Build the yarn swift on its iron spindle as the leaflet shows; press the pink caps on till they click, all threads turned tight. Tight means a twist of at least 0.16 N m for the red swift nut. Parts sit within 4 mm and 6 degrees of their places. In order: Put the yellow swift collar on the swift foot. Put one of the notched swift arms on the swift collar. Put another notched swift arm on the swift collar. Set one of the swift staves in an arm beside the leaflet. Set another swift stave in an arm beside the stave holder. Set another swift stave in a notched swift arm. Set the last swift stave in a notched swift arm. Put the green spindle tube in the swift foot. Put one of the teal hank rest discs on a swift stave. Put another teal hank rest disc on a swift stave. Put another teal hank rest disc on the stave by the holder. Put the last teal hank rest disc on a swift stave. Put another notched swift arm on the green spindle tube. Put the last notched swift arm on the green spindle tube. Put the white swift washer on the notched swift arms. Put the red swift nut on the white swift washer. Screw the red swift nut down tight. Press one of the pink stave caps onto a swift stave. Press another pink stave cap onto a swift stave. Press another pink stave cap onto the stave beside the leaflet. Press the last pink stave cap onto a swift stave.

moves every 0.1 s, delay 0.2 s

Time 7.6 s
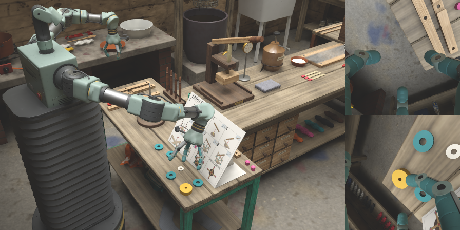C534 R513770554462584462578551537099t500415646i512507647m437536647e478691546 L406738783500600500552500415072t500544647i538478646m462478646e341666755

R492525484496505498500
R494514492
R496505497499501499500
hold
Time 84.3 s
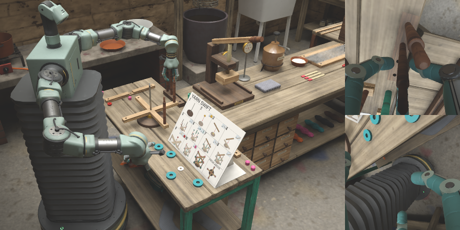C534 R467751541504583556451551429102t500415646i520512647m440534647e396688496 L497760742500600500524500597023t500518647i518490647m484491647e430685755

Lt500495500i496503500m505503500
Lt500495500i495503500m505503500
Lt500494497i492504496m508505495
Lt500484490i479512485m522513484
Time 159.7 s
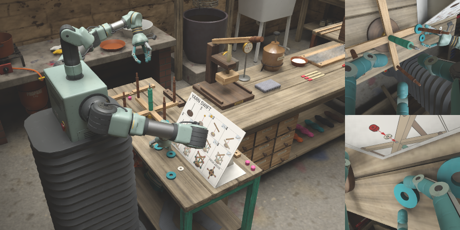C534 R488790616497583556462551423091t500413645i509505647m445532646e521710528 L460712709524583449572450452051t500533647i529484646m471483646e389676699

hold
hold
Rm511493501
Rm510494501
Rm511494500
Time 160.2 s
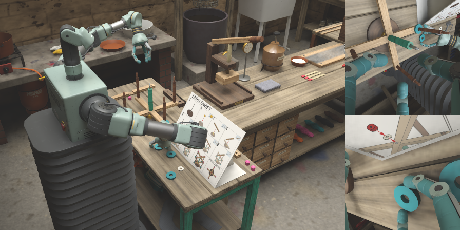C534 R488791616497583556462551423090t500413645i509505647m447531647e520710528 L460712709524583449572450452051t500533647i529484646m471483646e389676699

Rm511494499
Ri499500500m511494499
Ri498501500m511494499
Ri495502499m511494498
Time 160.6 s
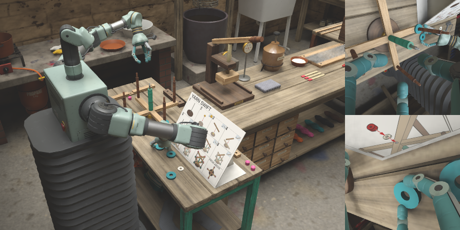C534 R488791616497583556462551423082t500413645i511504647m458524647e520710528 L460712709524583449572450452051t500533647i529484646m471483646e389676699

Ri492503498m511494498
Ri489504497
Ri487503496m510495499
hold
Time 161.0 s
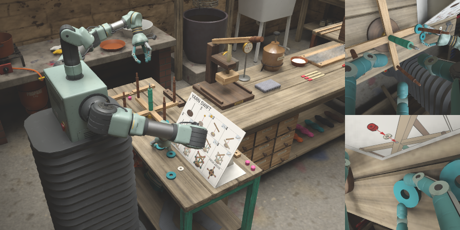C534 R488791616497583556462551423081t500413645i512504648m459522646e520710528 L460712709524583449572450452051t500533647i529484646m471483646e389676699

hold
R499490499e503490503
R499479499
R498466499
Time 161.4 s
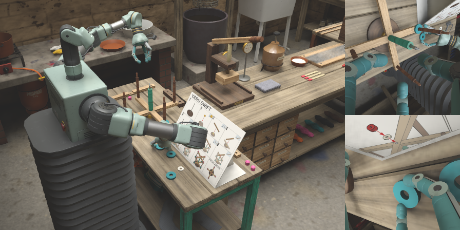C534 R488790616497583556462551423081t500413645i510504647m458523647e521710528 L460712709524583449572450452051t500533647i529484646m471483646e389676699

R495457499
R490446500e509462505
R484438501e507456512
R476434505e504453520
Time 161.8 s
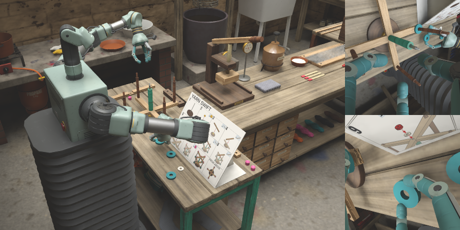C534 R486777616497583556462551423081t500413645i510504648m458523647e523700529 L460712709524583449572450452051t500533647i529484646m471483646e389676699

R470434508500500499500e500454527
R465437513e496456534
R462440518500500499500e490458542 Le504500499
R459445524e484461548
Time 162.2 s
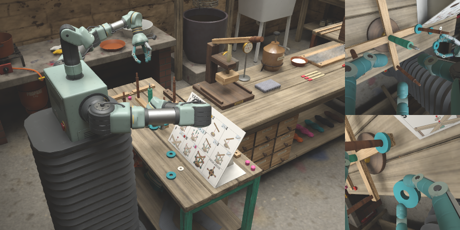C534 R477754619498582557462552423081t500413645i510504648m458523647e524684537 L460712709524583449572450452051t500533647i529484646m471483646e389676699

R456448529500500499500e479461552
R455453534500500499500e472464555
R455457540
R455464545500499499500
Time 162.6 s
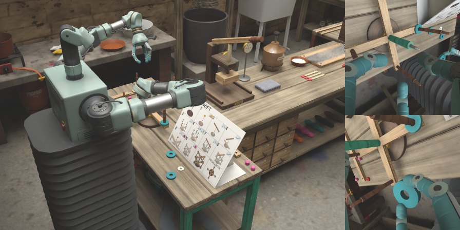C534 R463736630499583556463552423081t500413645i510504648m458523647e517670555 L460712709524583449572450452051t500533647i529484646m471483646e389676699

R456469548
R459477548501500498500
R464484546
R471494540501500499500e467500534
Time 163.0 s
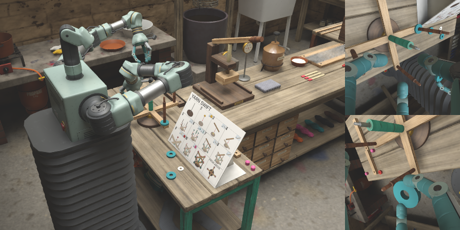C534 R447725647500583556464552423081t500413645i510504648m458523647e504662574 L460712709524583449572450452051t500533647i529484646m471483646e389676699

R479501532e473503526
R487509520e482509518
R493512510
R497510503
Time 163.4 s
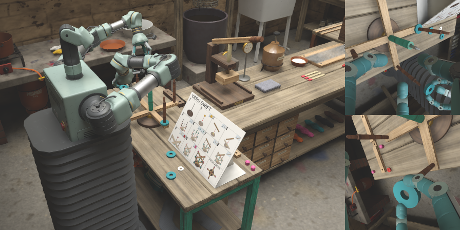C534 R439725659501583556464553423081t500413645i510504648m458523647e493662584 L460712709524583449572449452051t500533647i529484646m471483646e389676699

hold
hold
hold
hold
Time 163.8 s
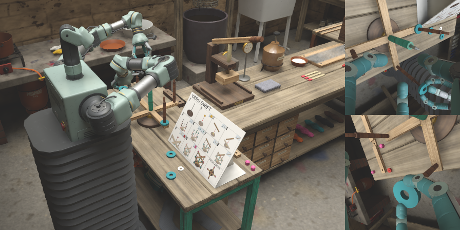C534 R438727661501582557464553423081t500413645i510504648m458523647e492664585 L460712709524583449572450452051t500533647i529484646m471483646e389676699

R500501498
R501504498500500499500
R501507498
R501509498
R500512498
R499514498
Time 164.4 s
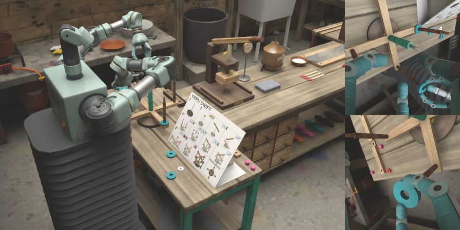C534 R439729660501583556465553423081t500413645i510504648m458523647e492665586 L460712709524583449572450452051t500533647i529484646m471483646e389676699

R499515498
R499515499
R500515499
R500514498499500500500
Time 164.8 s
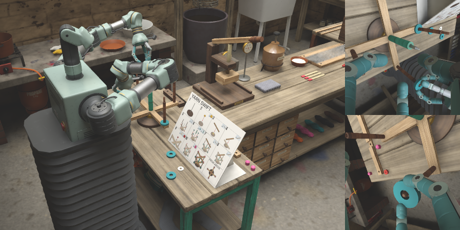C534 R439735660501583556465553423081t500413645i510504648m458523647e492669586 L460712709524583449572450452051t500533647i529484646m471483646e389676699

R500509498
R500503498500500500500
hold
hold
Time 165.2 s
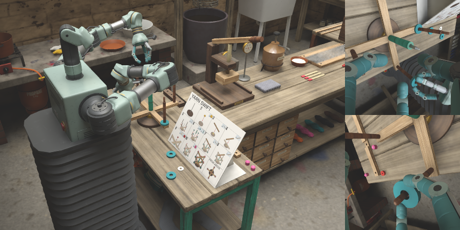C534 R439739660501583556465552423081t500413645i510504648m458523647e492672587 L460712709524583449572450452051t500533647i529484646m471483646e389676699

hold
R500508499
R499518499
R499531499
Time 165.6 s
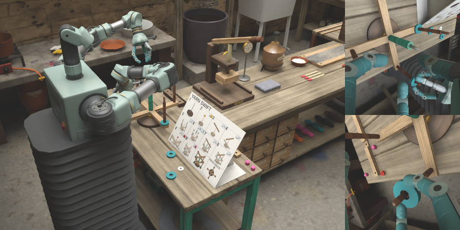C534 R439740660501583556465553423081t500413645i510504648m458523647e492673587 L460712709524583449572450452051t500533647i529484646m471483646e389676699

R499539499
R500547498
R500551498e495539501
R500549498e494538500
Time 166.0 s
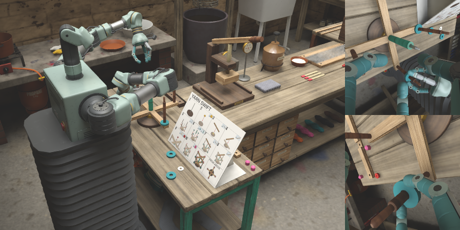C534 R439753661501583556465553423081t500413645i510504648m458523647e492683588 L460712709524583449572450452051t500533647i529484646m471483646e389676699

R499542498e494534499
R499532498e495525499
R499523498
R500512499
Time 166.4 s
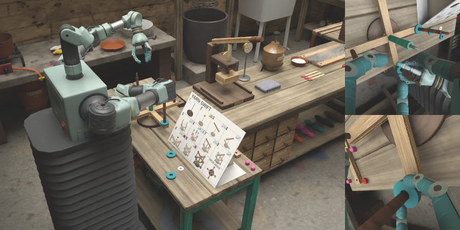C534 R439769660501583556465553423081t500413645i510504648m458523647e490695587 L460712709524583449572450452051t500533647i529484646m471483646e389676699

hold
hold
R500499498
hold
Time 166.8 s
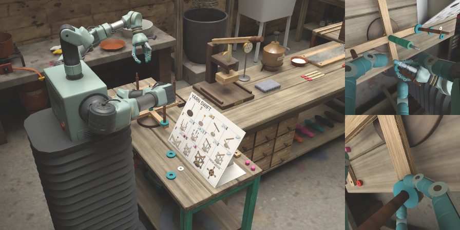C534 R439773661501583556465553423081t500413645i510504648m458523647e489697587 L460712709524583449572450452051t500533647i529484646m471483646e389676699

Ri505503500m491505500
Rm489506500
Rm489506499
Ri505502500m491506499
Ri502502500m497503500
Ri500501499
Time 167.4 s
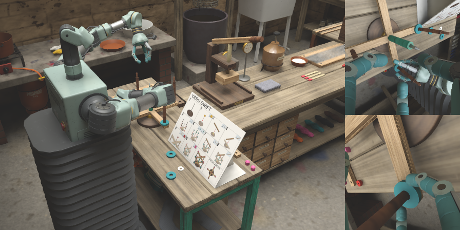C534 R439773660501583556465553423093t500413645i514507647m447528647e489697587 L460712709524583449572450452051t500533647i529484646m471483646e389676699

Rm502500500
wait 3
Lt500524500i492504502m484491501
Lt500524501m481489502
Lt500518501i492505502m481489501
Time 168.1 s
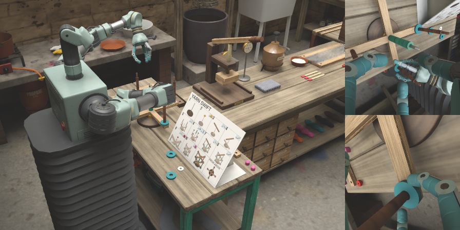C534 R439773660501583556465553423095t500413645i515508646m447531646e489697587 L460712709524583449572450452056t500539647i527484647m468482647e389676699

Lt500509501i491506500m485491498
Lt500507501i490506499m491495498
Lt500507501i489506498
Lt500507501
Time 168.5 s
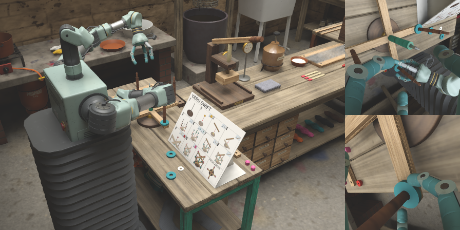C534 R439773660501583556465553423095t500413645i515508646m447531646e489697587 L460712709524583449572450452078t500560648i516491648m447469647e389676699

Lt500507500
Lt500508500
Lt500508499
Lt500508499
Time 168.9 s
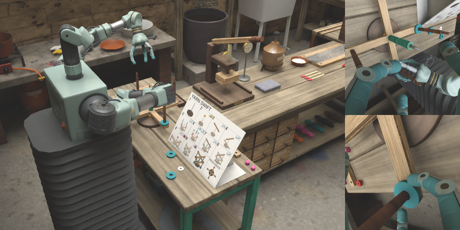C534 R439773660501583556465553423095t500413645i515508646m447531646e489697587 L460712709524583449572450452080t500570649i509495647m445469646e389676699

Lt500508498
Lt500508498
R500497498 Lt500507498
R500489492 Lt500505499
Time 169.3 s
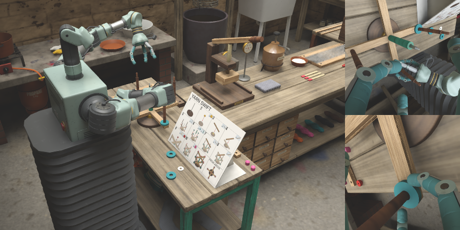C534 R439773660501583556465553423095t500413645i515508646m447531646e489697587 L460712709524583449572450452087t500580647i509495647m445469646e389676699

R500480486
R501474480500501501500
R503472476499502502500 L500499496
R511474470498505504500 L502499487
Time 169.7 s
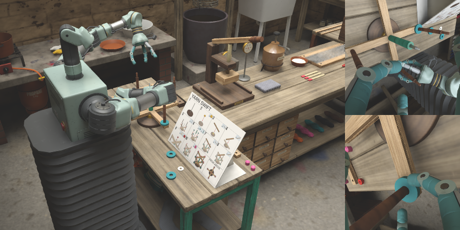C534 R439768657501583556464553423095t500413645i515508646m447531646e492693586 L460712709524583449572449452090t500585646i509495647m445469646e389676699

R520477462497508505500 L505501477500501500500
R531481453496512508500e538487464 L510503463500502500500
R539483445495515510500e542489454 L514504452501503500500
R545486441493519511500e543493446 L519506441501504500500
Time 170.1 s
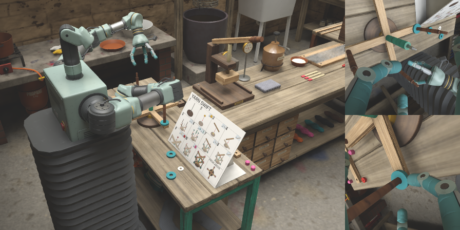C534 R445760645501585553455548425095t500413645i515508646m447531646e501688578 L462713703524583449571450451090t500585646i509495647m445469646e387678699

R548488440492521512500e541494440 L522507435501505500500
R549490440492524512500 L524509431500505500500
R549491441491526513500 L524510431500505500500
R549492441491527513500 L525511431500506500500
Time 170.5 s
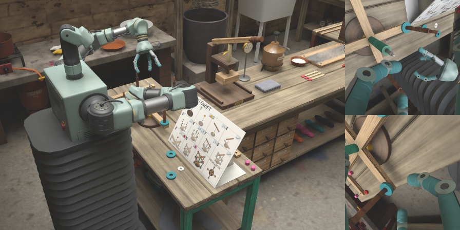C534 R462756624501589546431534436095t500413645i515508646m447531646e516685558 L469716682521584449569451447090t500585646i509495647m445469646e390683699

R549493441490528513500e522496427 L525513431500507500500
R550494441490530512500e517493426 L526515431500507500500
R550494441490531511500 L526516431500507500500
R550495441490532510500 L525518432500507500500
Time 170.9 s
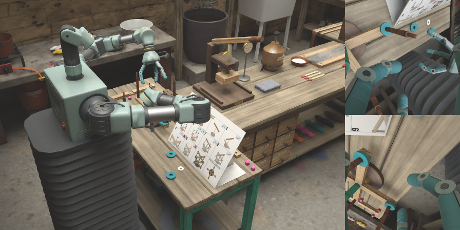C534 R479754603500594535409515461095t500413645i515508646m447531646e525684531 L478721658517584448564451441090t500585646i509495647m445469646e401689696

R550495442489531509500 L525520433500507499500
R551495442489532508500e497490434 L525523434500507499500
R551496442490531507500e493489437 L524525434499508499500
R550497442490531506500 L523528436499508500500
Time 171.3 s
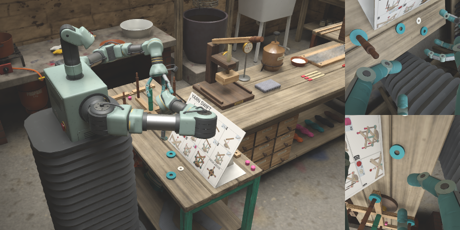C534 R497752582500597523400501498095t500413645i515508646m447531646e526682506 L488728634512584447559451436090t500585646i509495647m445469646e416695690

R550497443490530505500 L522530437499507500500
R551496443491529504500 L521533438500507499500
R551497443491528503500 L519536439500507499500
R550498443492525502500 L517539441500507499500
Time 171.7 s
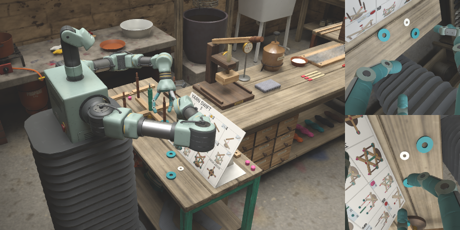C534 R516752562500599512406496535095t500413645i515508646m447531646e522679486 L496739612507583445553450431090t500585646i509495647m445469646e432703679

R549498445492523501500e487495471 L515542443500506500500
R544498450494519501500e489494477 L512545445499505499500e525531455
R538498457495515500500 L510548448499505499500e520532455
R529499467496510500500 L507551451499505499500e516533455
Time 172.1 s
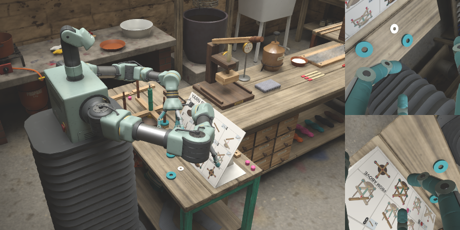C534 R533751542499600503420497560095t500413645i515508646m447531646e516678473 L502754591502583445547450427090t500585646i509495647m445469646e443712664

R521498476497507500500 L506550454500504499500e514529456
R511498486 L503546460500503499500e510526460
R504498494499502499500 L501542467500503499500
L499533475
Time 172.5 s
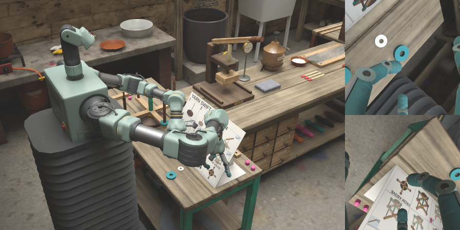C534 R542751532499600500427499568095t500413645i515508646m447531646e514677469 L505772574500583444543450425090t500585646i509495647m445469646e448723649

L499524482
L499513490
L498505496500500500500
hold
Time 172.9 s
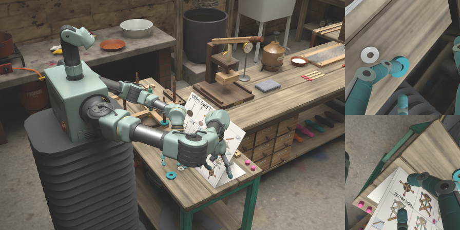C534 R543751531499600500427500569095t500413645i515508646m447531646e514677469 L505782567499583444541449424090t500585646i509495647m445469646e448728642

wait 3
R498499501 L499498502
R497498502 L498498503
L498498503
R498498501
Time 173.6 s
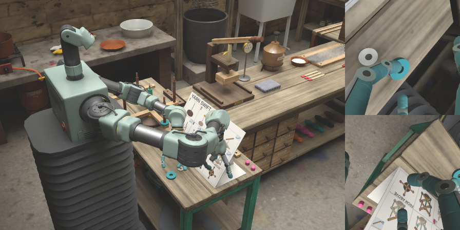C534 R543751531499600500427500569095t500413645i515508646m447531646e514677469 L505782567499583444541450424090t500585646i509495647m445469646e448728642

hold
hold
L499502497t500502499
L499506493
L498511490
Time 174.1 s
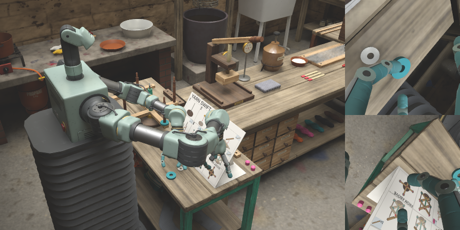C534 R542751532499600500427500569095t500413645i515508646m447531646e514677469 L504782567499583444541449424090t500585646i509495647m445469646e448728642

L498514490
L498514490
L498513490
L499510492
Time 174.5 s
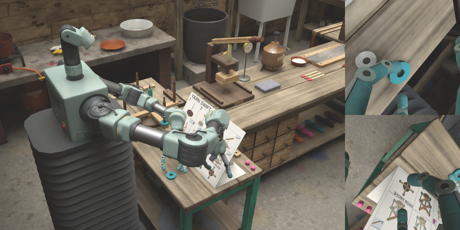C534 R542751532499600500427500569095t500413645i515508646m447531646e514677469 L504787564499583444541450424091t500587645i509495647m445469646e448730638

L498508494
hold
hold
L499499500
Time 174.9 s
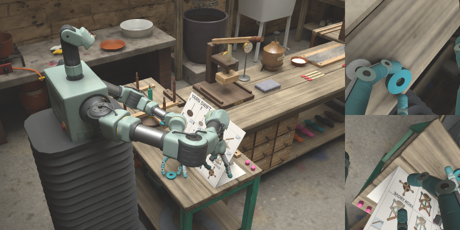C534 R542751532499600500427500569095t500413645i515508646m447531646e514677469 L504791561499583444541450424091t500587645i509495647m445469646e448732635

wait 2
Lm509505500
Lm511506501
Lm504502503
Lm511506500
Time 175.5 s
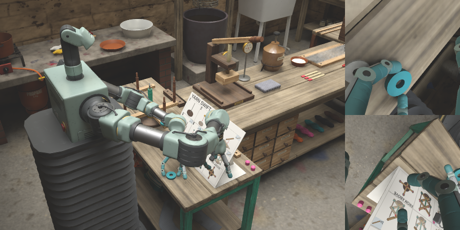C534 R542751532499600500427500569095t500413645i515508646m447531646e514677469 L504791561499583444541449424088t500587645i509495647m450471647e448732635

Lm511506500
Lm511506500
Li497499499m511506499
Li494498498m511505499
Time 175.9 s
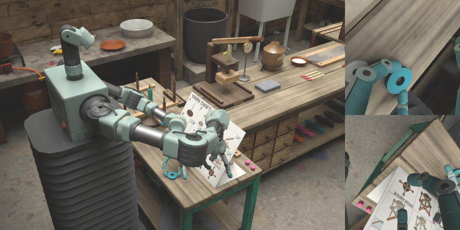C534 R542751532499600500427500569095t500413645i515508646m447531646e514677469 L504791561499583444541449424083t500587645i511496647m457475648e448732635

Li491497497
Li488497496
Li487498496
hold
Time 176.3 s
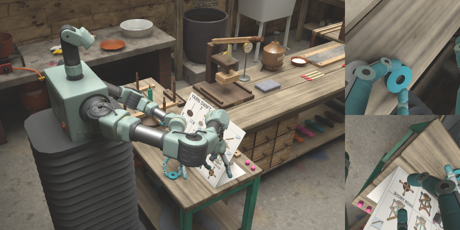C534 R542751532499600500427500569095t500413645i515508646m447531646e514677469 L504791561499583444541449424082t500587645i512496647m458477648e448732635

hold
Rt500514502i523514500m508496500 L498488501
Rt500517502m511494500 L498477502500499500500
Rt500517500m511494500 L499463507501497500500
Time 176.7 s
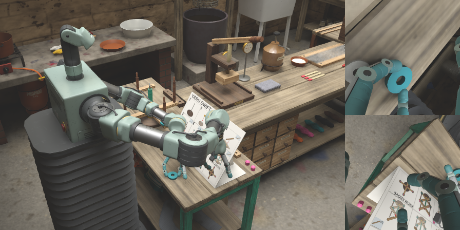C534 R542751532499600500427500569095t500413645i516509646m447530646e514677469 L504791561499583444541450424082t500587645i510496647m457476648e448732635

Rt500517499m509495500 L498455513502494501500
Rt500520500m504497500 L498446526504491502500e503475529
Rt500518500m504498500 L497442537505489503500
Rt500514500m502499500 L497443549505486503500
